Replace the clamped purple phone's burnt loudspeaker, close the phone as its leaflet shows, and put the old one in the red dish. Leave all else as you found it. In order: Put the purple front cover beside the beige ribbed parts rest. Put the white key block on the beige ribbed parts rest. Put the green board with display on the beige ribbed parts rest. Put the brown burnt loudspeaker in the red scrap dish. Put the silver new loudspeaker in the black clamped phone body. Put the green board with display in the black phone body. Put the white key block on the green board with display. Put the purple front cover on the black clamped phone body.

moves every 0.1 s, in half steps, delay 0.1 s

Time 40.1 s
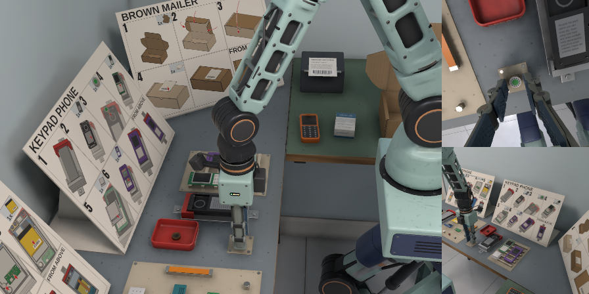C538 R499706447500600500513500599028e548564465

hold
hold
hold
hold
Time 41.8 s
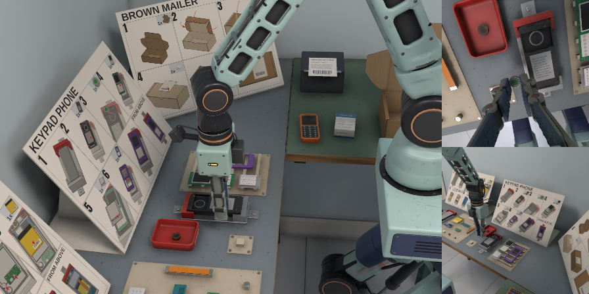C538 R487697462501600499513501599017e548565471

R456504557e474518530
R465508546e478518525
R476514531e482516516
R485518515e483512508
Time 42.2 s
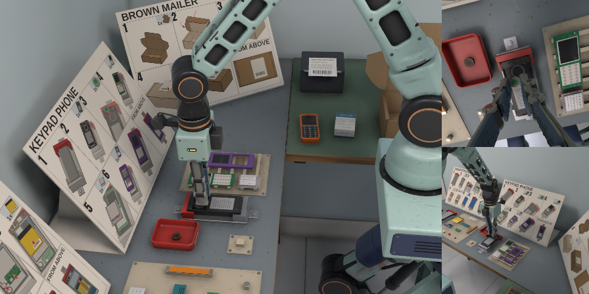C538 R479699471500600500513500599017e544568476

R493514506e489506504
hold
R500502500
hold
hold
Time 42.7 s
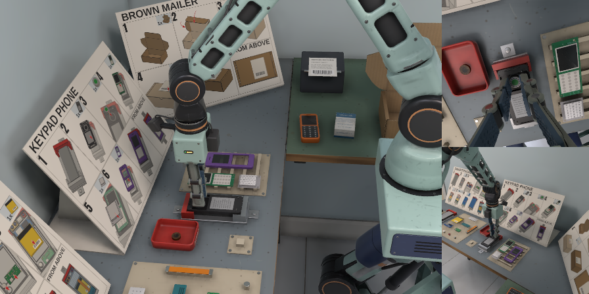C538 R478701472500600500513500599017e541570477

R502504501
R502508501
R500510500
R500508500
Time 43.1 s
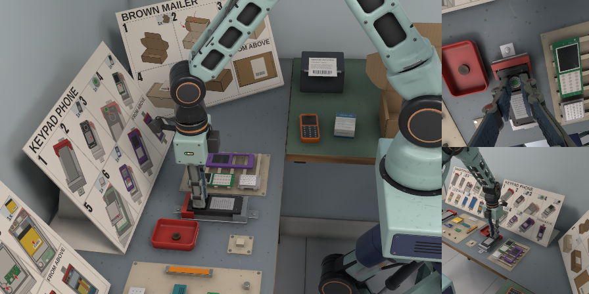C538 R478702472500600500513500599017e541570477

R500506500502500501500
R500504500
R500502500
hold
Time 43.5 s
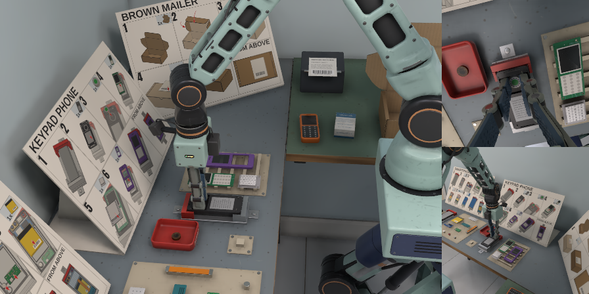C538 R478703472500600501513500599017e540571477

hold
R500502500500500500510
R500502500500500500505
hold
hold
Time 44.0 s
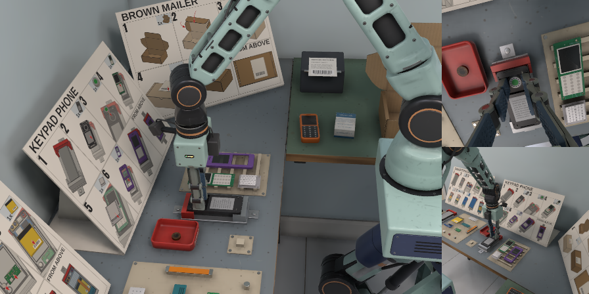C538 R478704472500600500513500599022e540571477

R500500500
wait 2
R500486500
R500474504
R503472528
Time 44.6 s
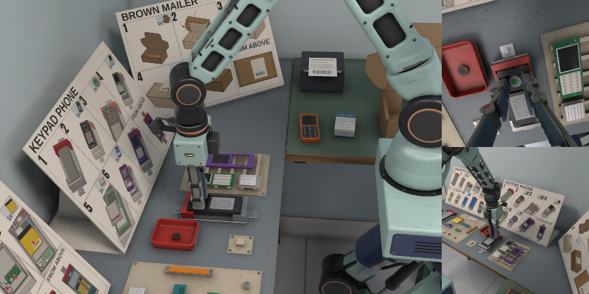C538 R478702473500600501513500599022e540570477

R505480554500500500518
R507490575
R508498582
R508506573
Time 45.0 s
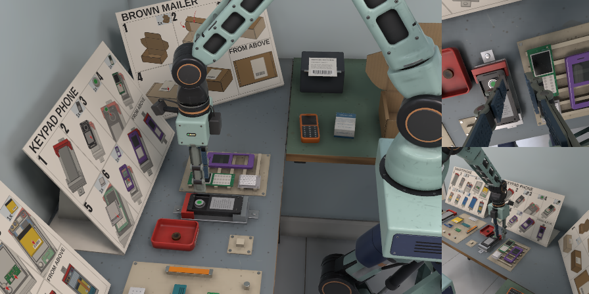C538 R479698485500600501513500599040e544569480

R505512559
R504520537
R503524519
R499516506
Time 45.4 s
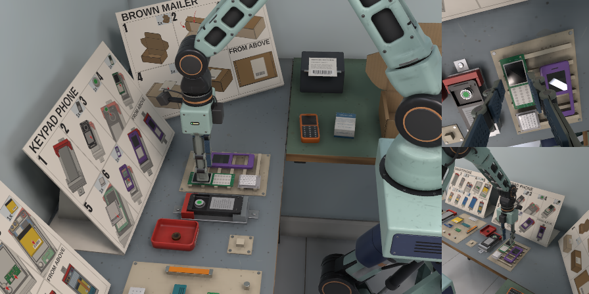C538 R480701496500600500513500599040e544570486

R500508500
R500502500500500500500
hold
hold
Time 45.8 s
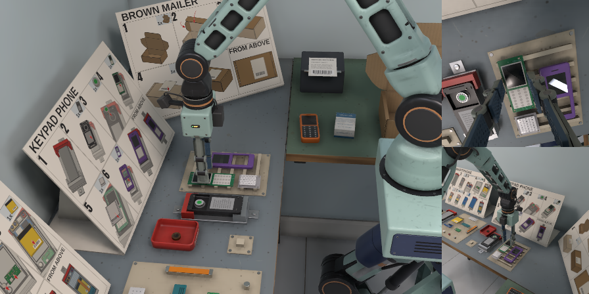C538 R480703496500600500513500599040e543571487

hold
R500508500
R500516500
R500518500
R500512500
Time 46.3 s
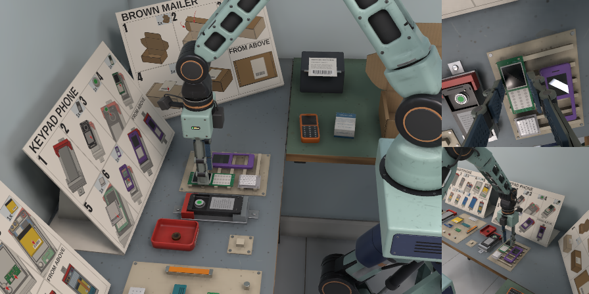C538 R480705496500600500513500599040e542572487

hold
R500502500
R500502500500500500488
hold
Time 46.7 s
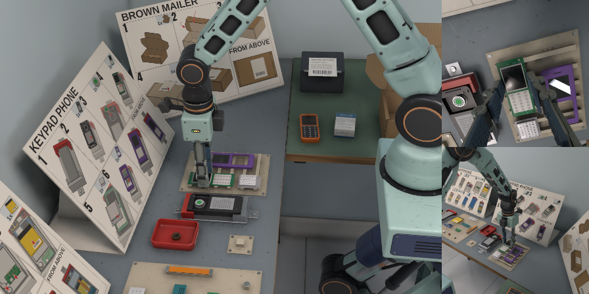C538 R480706496500600500513500599040e541573488

hold
hold
hold
R500502500500500500492
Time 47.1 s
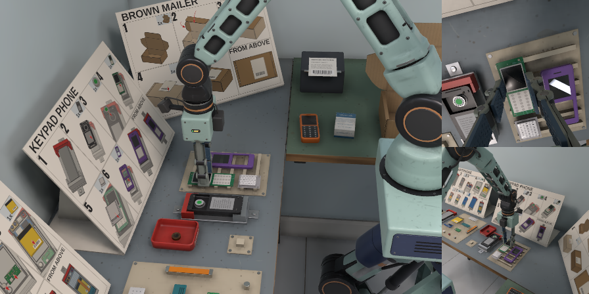C538 R480706496500600500513500599035e541573487

hold
hold
R500490500
R502474496
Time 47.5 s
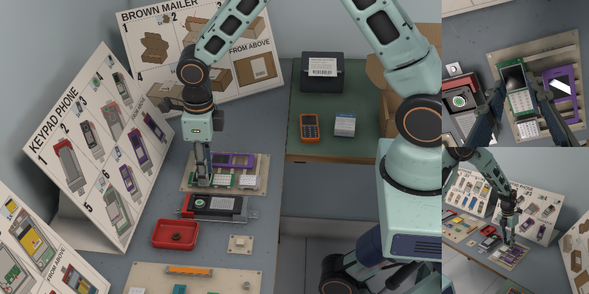C538 R480705496500600500513500599035e541572487

R502460479
R503458458
R505472433
R507490418
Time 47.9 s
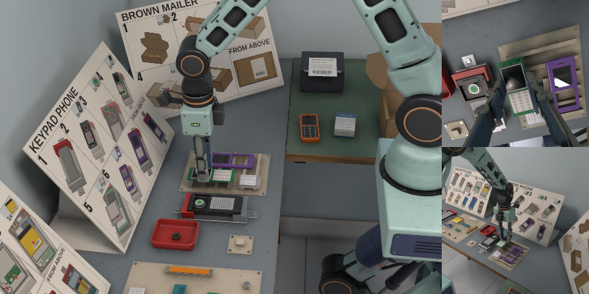C538 R480698490499600501513500599035e545569484

R506502422
R504504434
R504508456
R504510471498500499500
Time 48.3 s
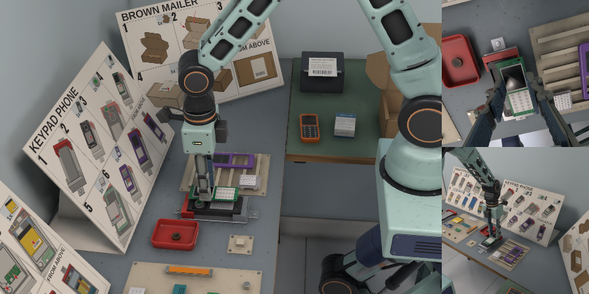C538 R482698475500600501513499599035e546567477

R502510486
R500506496
hold
hold
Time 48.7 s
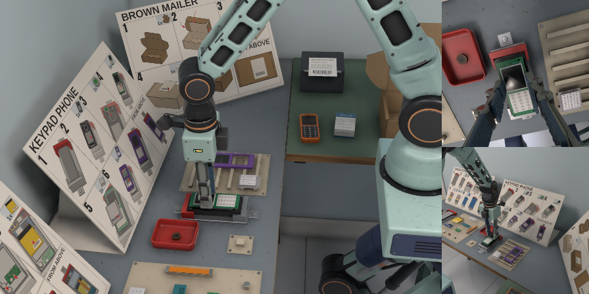C538 R482700472500600500513500599035e545567476

hold
R500504500
R500508500500502500500
R500508500
R500506500
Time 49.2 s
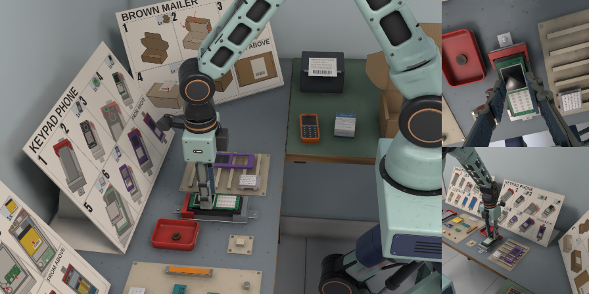C538 R482701472500600500514500599035e544568476

R500504500
R500504500500500500510
R500502500500500500505
hold
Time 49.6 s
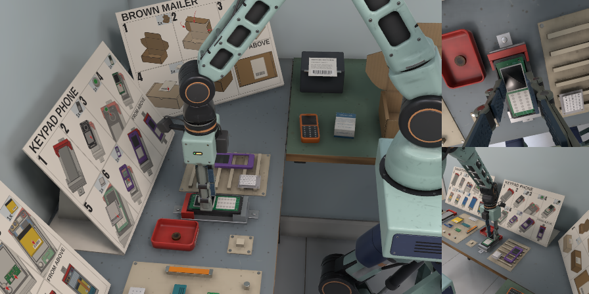C538 R482702472500600500514500599040e543568476

hold
hold
hold
R501490498
R504480502
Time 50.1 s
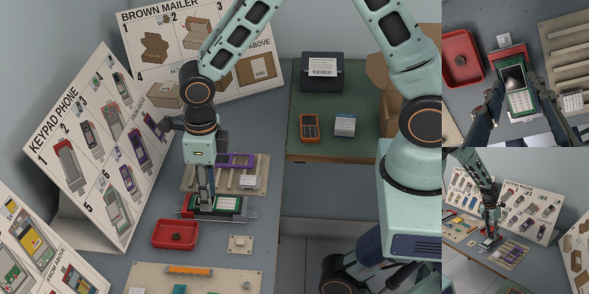C538 R482702472500600500514500599040e543568476

R517480516
R534488532500498500503
R553496549
R562498558
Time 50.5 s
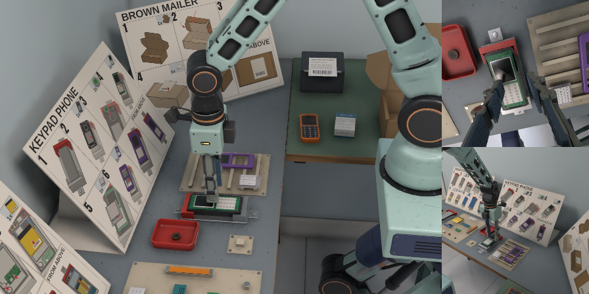C538 R487698477500600500513500599043e548566476

R560500557
R558502553
R547508542
R537512531
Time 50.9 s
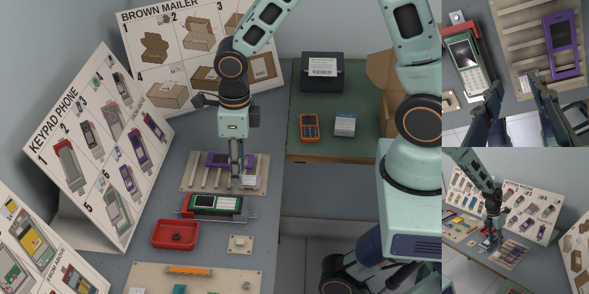C538 R500698489499600500513500599043e557562479

R522516520
R510520511
R505516504
hold
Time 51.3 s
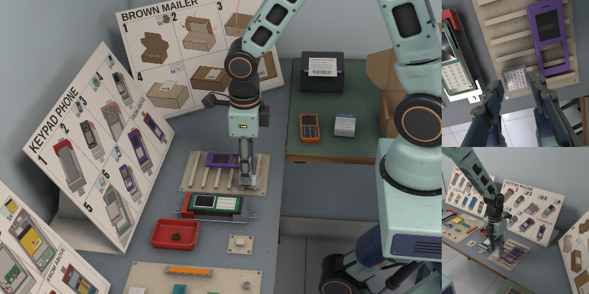C538 R504702493500600500513500599043e557562481

R500502500500498500500
hold
R500500500
hold
R500500500
R500510500
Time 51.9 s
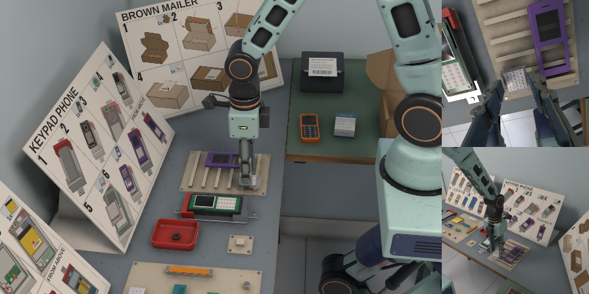C538 R504703493500600500512500599043e557563481

R500516500e490508513
R500516500
R499510502
hold
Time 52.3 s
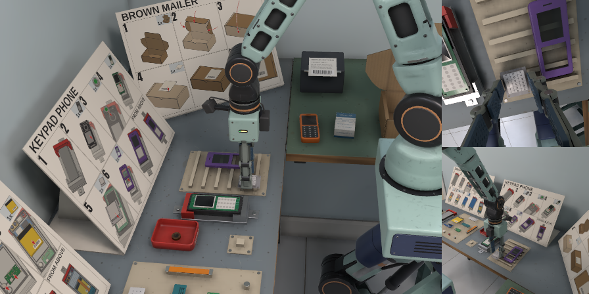C538 R504705493500600500512500599043e555564483

R500502500
R500500500500502500486
hold
R500500500
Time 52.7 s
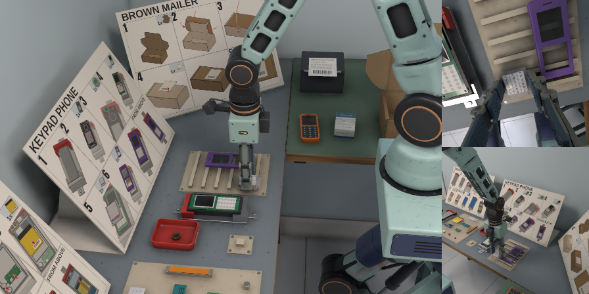C538 R504706493500600500513500599040e555564483

hold
hold
R500500500500500500492
hold
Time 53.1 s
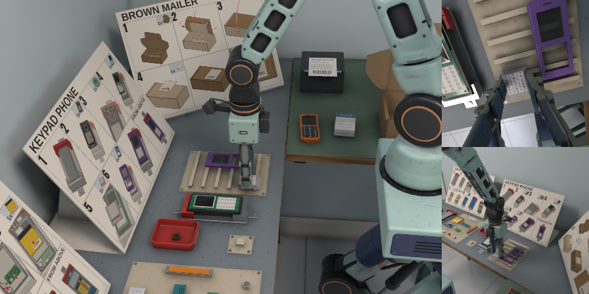C538 R504706493500600500513500599035e555564483

hold
R500486500
R500472496
R489462480
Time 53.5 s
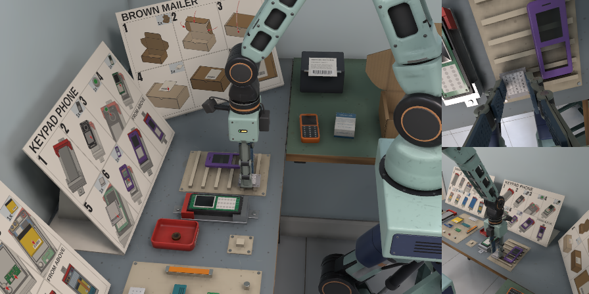C538 R504703493500600500513500599035e557563482

R476462459
R465476441
R457492429
R460502432
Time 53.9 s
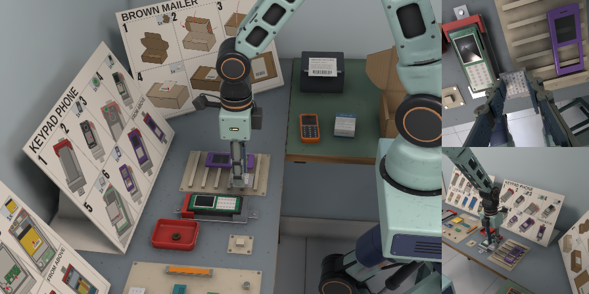C538 R499697483500600500513500599035e558562478

R466504444
R478508460
R485512474
R492508488
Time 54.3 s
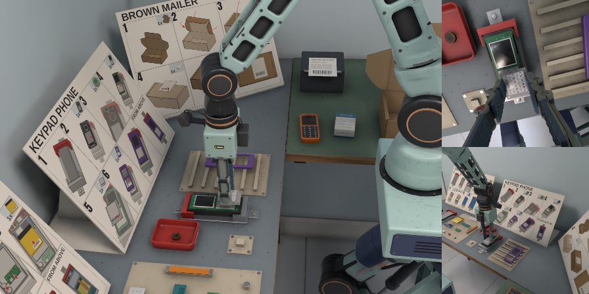C538 R492699471500600500513500599035e551564475

R497504497
hold
R500502500
hold
hold
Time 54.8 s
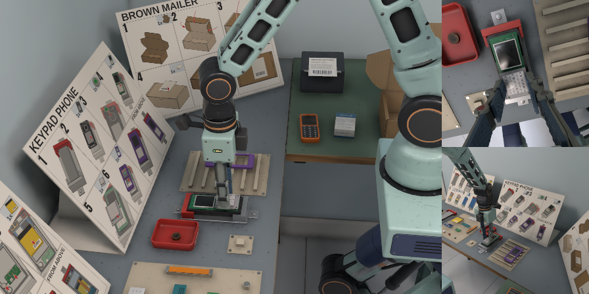C538 R492700471500600500513500599035e551564475

R500502500
R500506500
R500508500
R500506500
hold
